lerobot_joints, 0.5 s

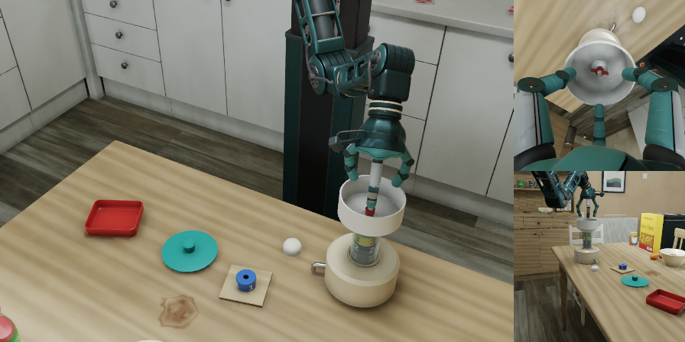R joints -54 33 95 -21 -94 -154, 407 383 290, 0 0 -100, -94 -33 0, 79, tips 0 -48 152, 41 24 152, -41 24 152. Torso joints 766. Camera 1231 670 1009, -64 -44 -63, -56 83 -1
{"j1.pos": -54.0, "j2.pos": 33.3, "j3.pos": 95.3, "j4.pos": -21.3, "j5.pos": -93.6, "j6.pos": -153.6, "grip.pos": 53, "thumb_x.pos": 0.0, "thumb_y.pos": -48.0, "thumb_z.pos": 152.4, "index_x.pos": 40.9, "index_y.pos": 23.6, "index_z.pos": 152.1, "middle_x.pos": -41.4, "middle_y.pos": 23.9, "middle_z.pos": 152.3, "t1.pos": 766.2}

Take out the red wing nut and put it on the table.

{"j1.pos": -54.6, "j2.pos": 32.6, "j3.pos": 93.0, "j4.pos": -24.4, "j5.pos": -92.5, "j6.pos": -148.2, "grip.pos": 33, "thumb_x.pos": 0.0, "thumb_y.pos": -30.6, "thumb_z.pos": 152.5, "index_x.pos": 27.1, "index_y.pos": 15.4, "index_z.pos": 152.2, "middle_x.pos": -27.5, "middle_y.pos": 15.7, "middle_z.pos": 152.4, "t1.pos": 766.2}
